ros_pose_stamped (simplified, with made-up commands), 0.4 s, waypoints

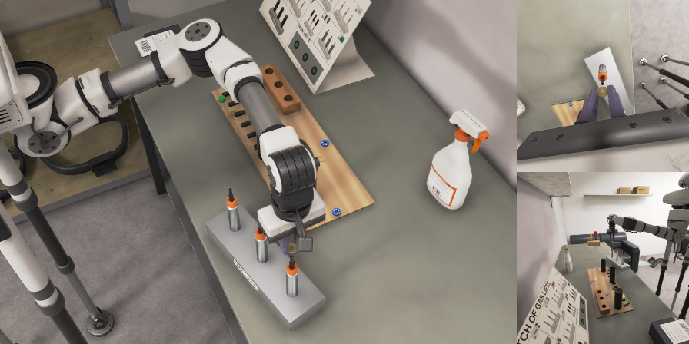R 592 -406 231, 0 1 -100, -100 -2 0, 19. Base. Camera 318 -953 1209, 23 58 -78, 91 -42 -4
pose: {position: {x: 0.5917, y: -0.4063, z: 0.2305}, orientation: {x: -0.713, y: 0.701, z: 0.002, w: 0.002}}
gripper: {position: 0.0186}
base: {forward: 0.0000, left: 0.0000, turn_left: 0.000}

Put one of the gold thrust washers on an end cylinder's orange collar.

pose: {position: {x: 0.5935, y: -0.4071, z: 0.2225}, orientation: {x: -0.713, y: 0.702, z: 0.001, w: -0.001}}
gripper: {position: 0.0154}
base: {forward: -0.0002, left: -0.0001, turn_left: 0.000}
